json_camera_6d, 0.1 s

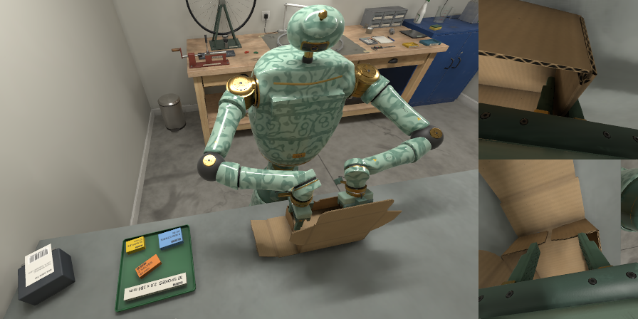R 201 214 817, 3 70 72, -12 -71 69, 62. L 443 231 863, 15 92 36, 98 -18 6, 13. Base. Camera 824, -3 -70 -72
{"right": {"position": [0.201, 0.214, 0.817], "rotation": [-0.992, 0.106, -0.068, -0.123, -0.709, 0.694], "gripper": 0.062}, "left": {"position": [0.443, 0.231, 0.863], "rotation": [-0.117, -0.343, 0.932, 0.982, -0.183, 0.056], "gripper": 0.013}, "base": [0.000, 0.000, 0.000]}

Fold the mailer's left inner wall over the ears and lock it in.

{"right": {"position": [0.200, 0.214, 0.817], "rotation": [-0.992, 0.106, -0.068, -0.123, -0.710, 0.694], "gripper": 0.062}, "left": {"position": [0.443, 0.232, 0.864], "rotation": [-0.112, -0.342, 0.933, 0.980, -0.196, 0.045], "gripper": 0.011}, "base": [0.000, 0.000, 0.000]}
